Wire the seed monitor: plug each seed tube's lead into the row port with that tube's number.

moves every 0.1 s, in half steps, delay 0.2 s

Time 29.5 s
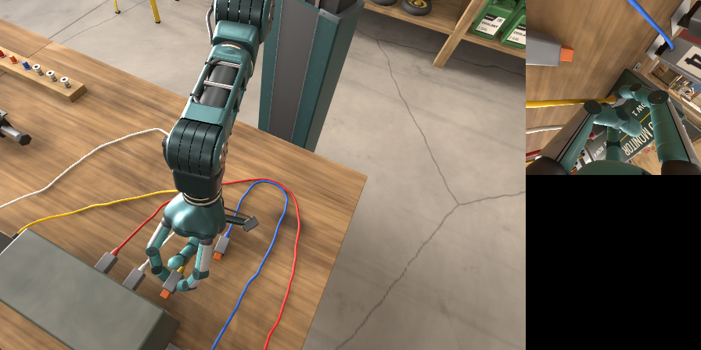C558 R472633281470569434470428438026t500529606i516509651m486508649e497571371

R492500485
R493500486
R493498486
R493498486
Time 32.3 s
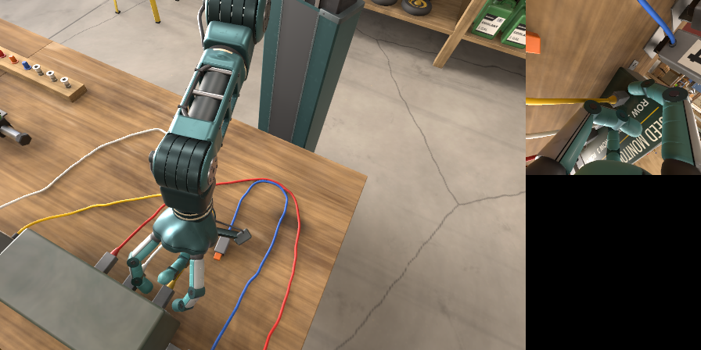C558 R469633275470570435470429437047t500529606i529517649m472516648e495566364

Ri498499501m502499502
hold
hold
R508478515
R518460531
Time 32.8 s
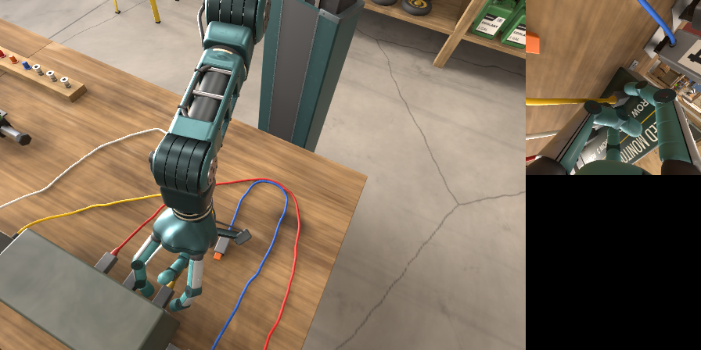C558 R469633275470570435470429437040t500529606i524514652m476514652e495566364

R534460550507498498500
R548470561515498494500
R555484568518498491500
R560498569518496491500
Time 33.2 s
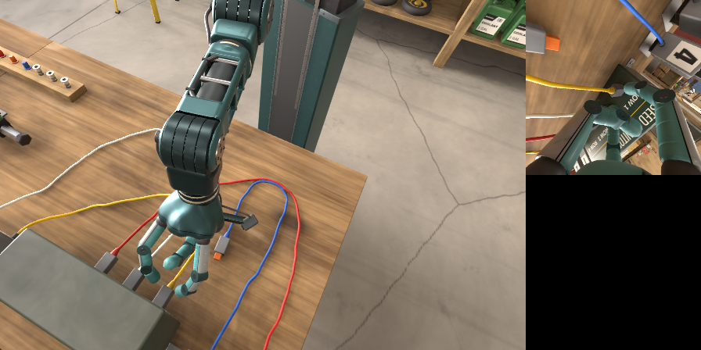C558 R472627281471571436470430435040t500529606i524514652m476514652e497571371

R558508567516496493500
R553512561516496493500
R543514549512498495500
R531514534511498496500
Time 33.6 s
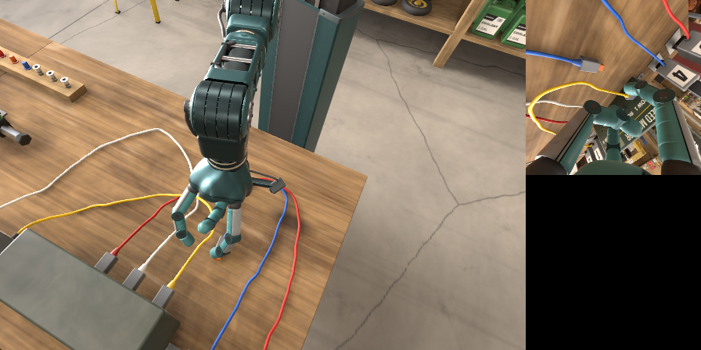C558 R485626296476580445468440426040t500529606i524514652m477514652e502575379

R516510519
hold
hold
hold
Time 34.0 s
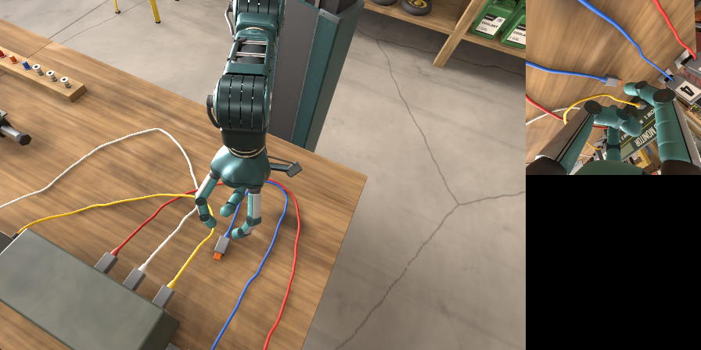C558 R492628304479585451468447422040t500529606i524514652m477514652e504577383

R497502479494498500500
R497508461489494504500
R497526463485492506500
R498542477485492506500
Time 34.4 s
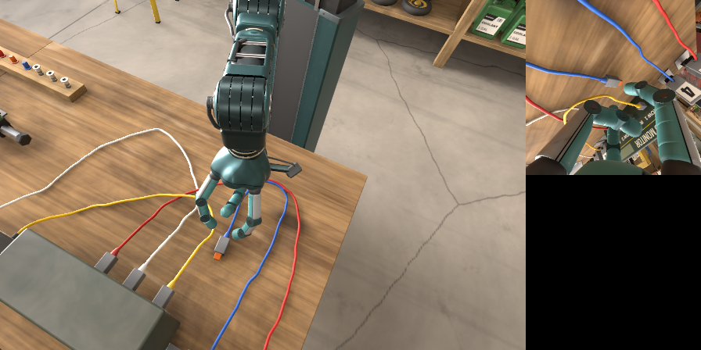C558 R492629302480584450468446422040t500529606i524514652m477514652e503577383

R499542492489496504500
R500532500493498502500
R498522509
R496518517
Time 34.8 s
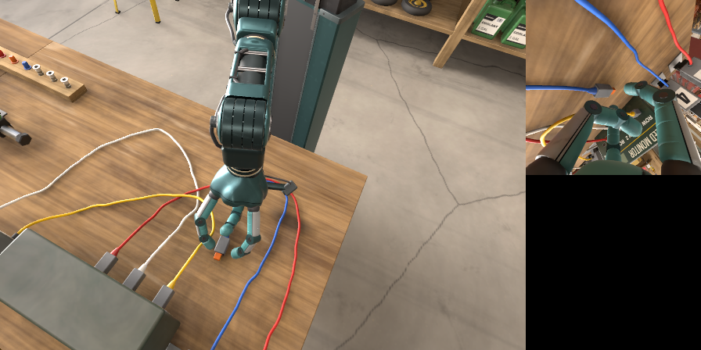C558 R491636296479578441474438426040t500529606i524514652m477514652e504577383

R496516520
R496516520
R498512514
R500506506
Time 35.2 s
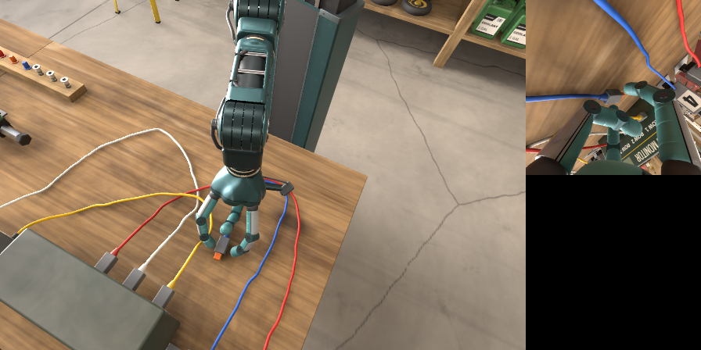C558 R491640299479577440474437427040t500529606i524514652m476514653e504578386

R500502500
hold
hold
R500500500
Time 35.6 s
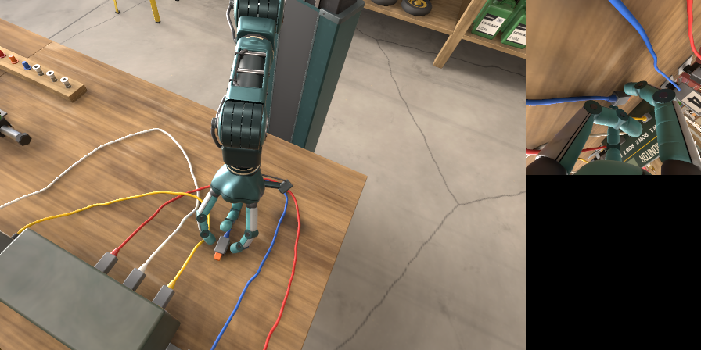C558 R490642301479577440474437427040t500529606i524514652m477514653e504578388

Ri492495500m509495500
Ri479488493m522487491
Ri474485484m526485484
Ri475485483m525485482
Ri475485482m525486482
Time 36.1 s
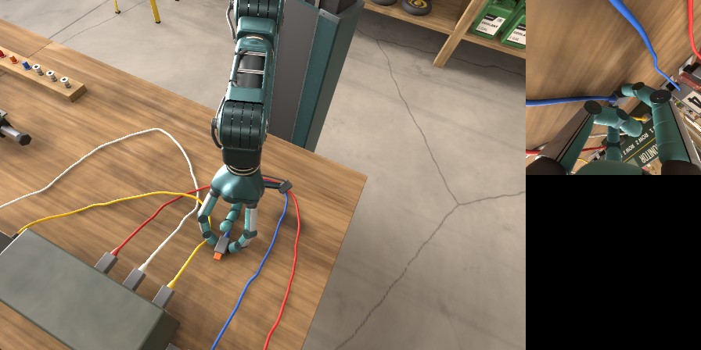C558 R490642301479577440474437427029t500529606i517510652m484509652e504578388

Ri475486482m525486482
hold
hold
hold
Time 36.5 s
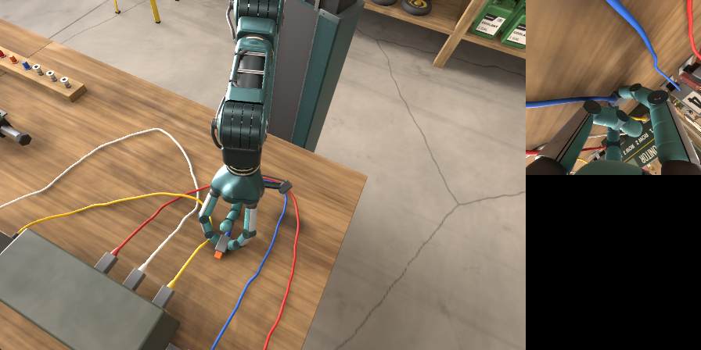C558 R490642301479577440474437427026t500529606i516509650m486508650e504578388

hold
R500476500
R494452500
R472442502
R445446503500504500500
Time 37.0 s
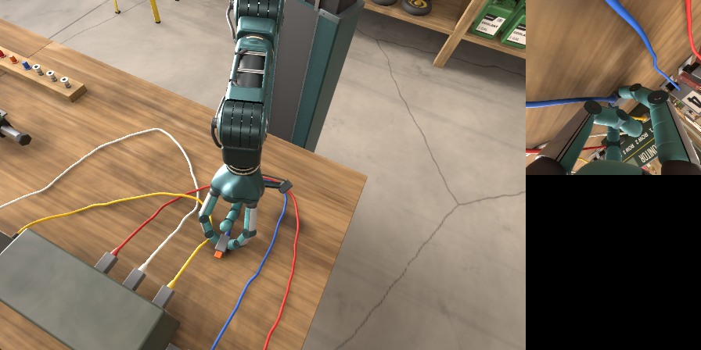C558 R490640301479577440474437427026t500529606i516509650m486508650e504579388

R425454505499506502500
R413464510497506500500
R406478515497506500500
R405490520499506502500
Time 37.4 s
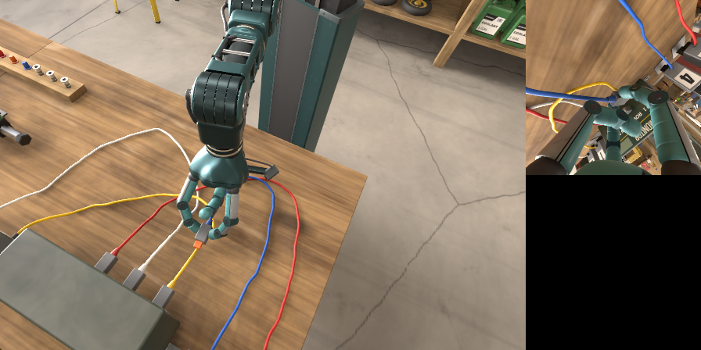C558 R480628302478577440473436428026t500529606i516509650m486508650e501578388

R404498521499506502500
R404500521499506502500
R405502520500508500500
R407506514500508500500
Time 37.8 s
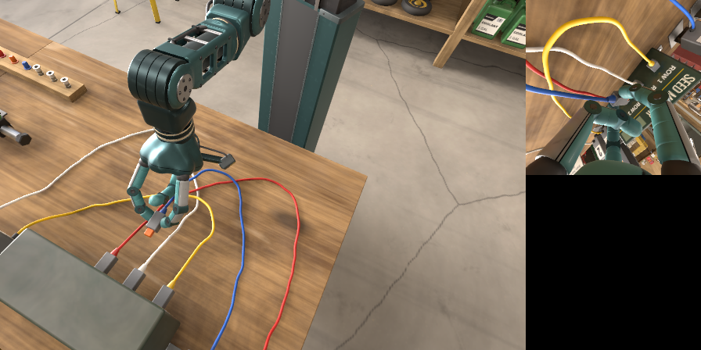C558 R460625305476576440470435430026t500529606i516509650m486508650e495578388

R419518494499506502500
R430528475499504502500
R453530466
R475524468500502500500
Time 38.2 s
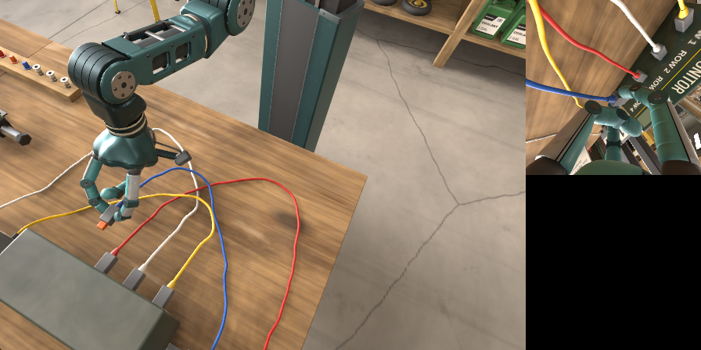C558 R441627308473576441467435432026t500529606i516509650m486508650e487575384

R491514482
hold
hold
hold
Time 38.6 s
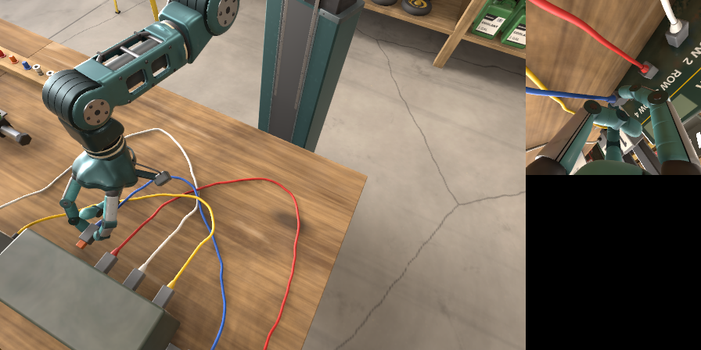C558 R433633301472576441466435433026t500529606i516509650m486508650e481571378

hold
R496502492502500501500
R492502485
R491500482502500501500
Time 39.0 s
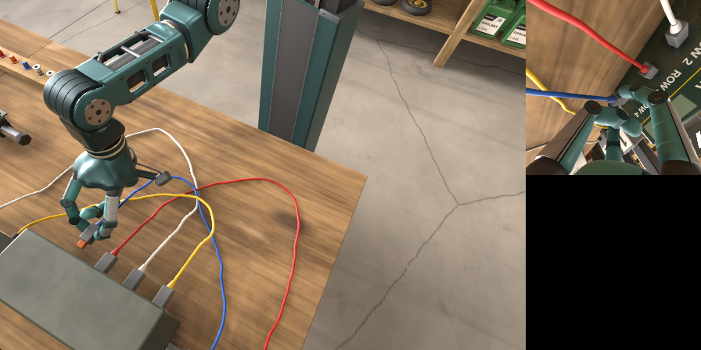C558 R434632302472576441466435433026t500529606i516509650m486508650e481571378

R493500486
R493500486
R493500486
R492498485
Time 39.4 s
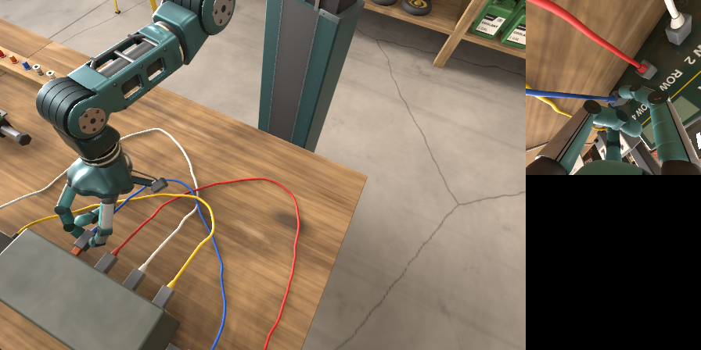C558 R432633298471576442466435432026t500529606i516509650m486508650e480568374

R490498481
R488498477
R486498473
R485496469
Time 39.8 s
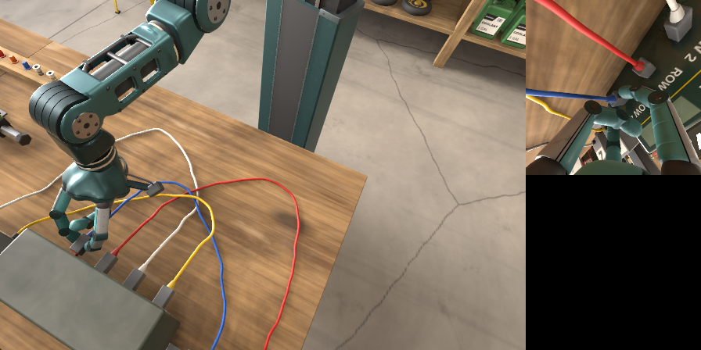C558 R431633297472576442466435432026t500529606i516509650m486508650e478566371

R483496465
R486498470
R486496473
R491498479
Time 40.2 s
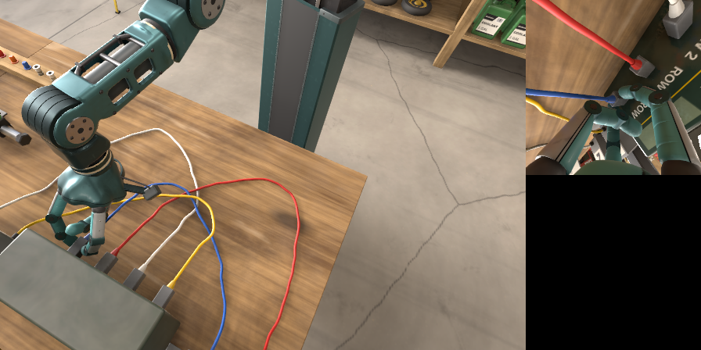C558 R430633295472577443466436431026t500529606i516509649m486508649e476563368

R495498488
R500500497
R502500504
R502500504
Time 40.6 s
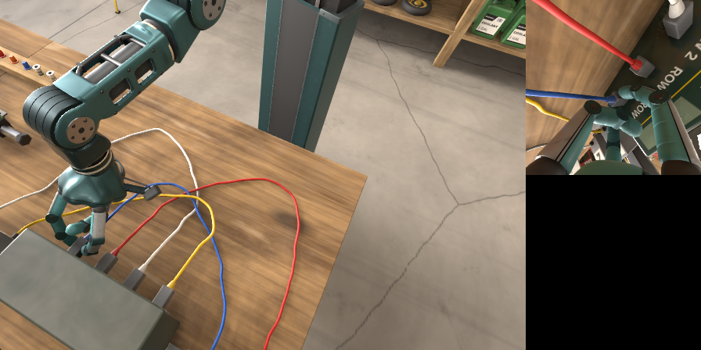C558 R430633295471576442466436432026t500529606i516509649m486508649e476564369

R503500503
hold
hold
Ri509505499m492505498
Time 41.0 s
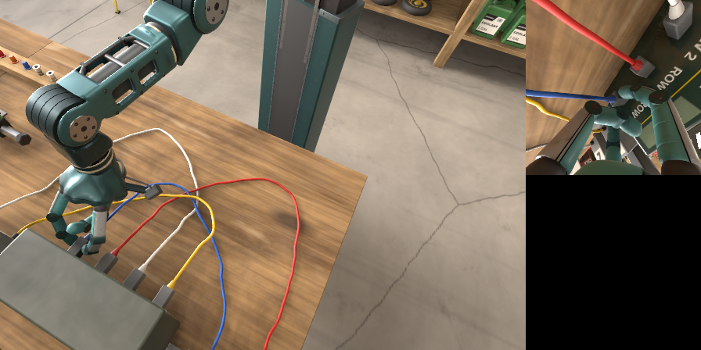C558 R430633295471576442466435432026t500529606i516509649m486508649e478566371

Ri514508498m488507497
Ri512507496m488507496
Ri511506499m485509498
Ri501500503m495503503
Ri497498505m501499506
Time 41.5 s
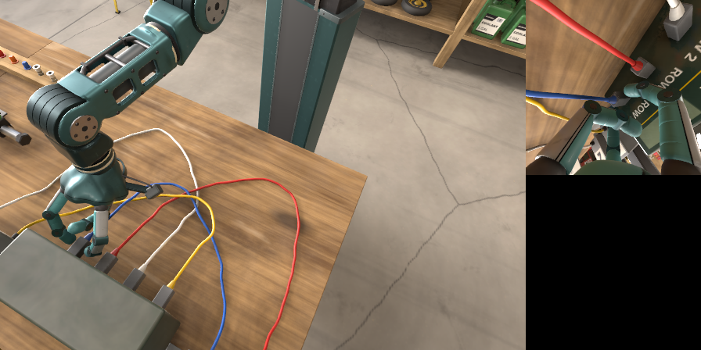C558 R431633296471576442466435432040t500529606i526515647m477513646e478566371

Ri495497504m506497505
Ri496497502m505497503
Ri497498501
hold
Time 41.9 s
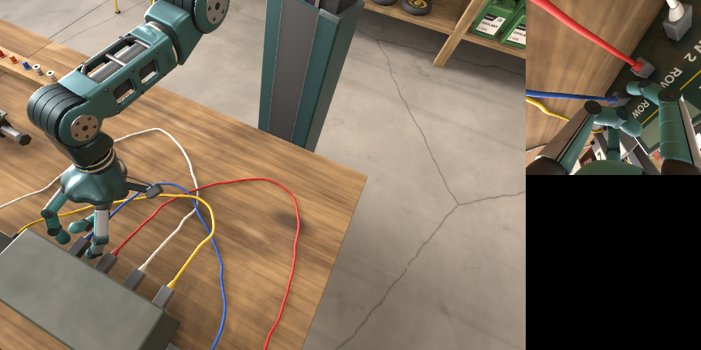C558 R431633296471576442466435432044t500529606i526515651m473516651e478566371

hold
R509476518499500502500
R519452537
R531440560496502502500
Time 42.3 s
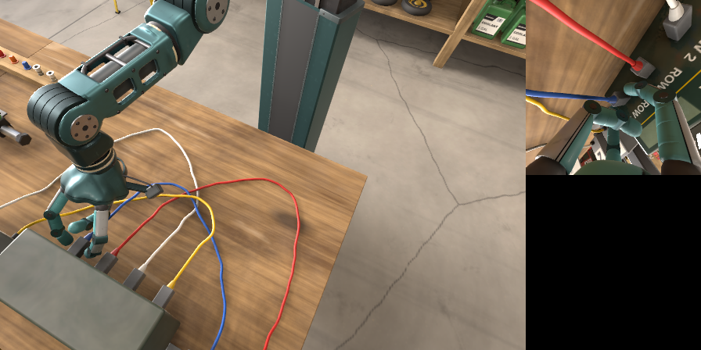C558 R431632296471576442466435432040t500529606i523514652m476514652e478566371

R538438573495502503500
R541442579495502503500
R541448576495502503500
R532458564496502502500
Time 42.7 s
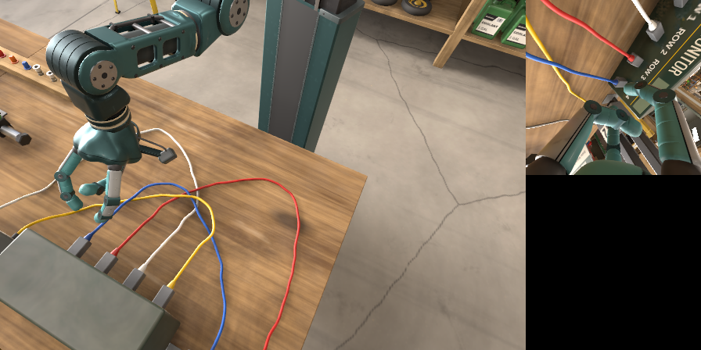C558 R437620309469574440467432434040t500529606i523514652m476514652e486574383

R524470546496502502500
R513484524
hold
hold
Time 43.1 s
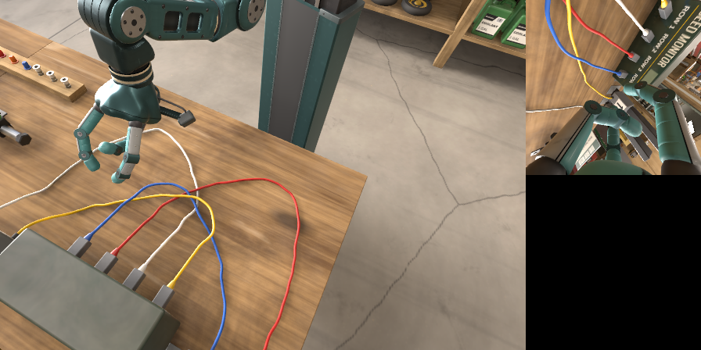C558 R444612321467571438467430437040t500529606i523514652m476514652e493579395

hold
hold
hold
hold
hold
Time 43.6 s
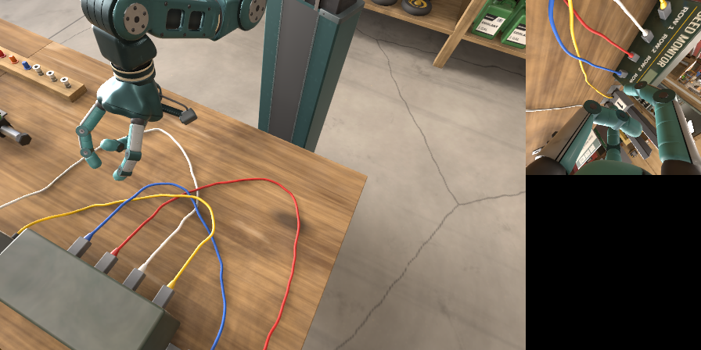C558 R444611321467571438467430437040t500529606i523514652m476514652e494580396

hold
hold
hold
hold
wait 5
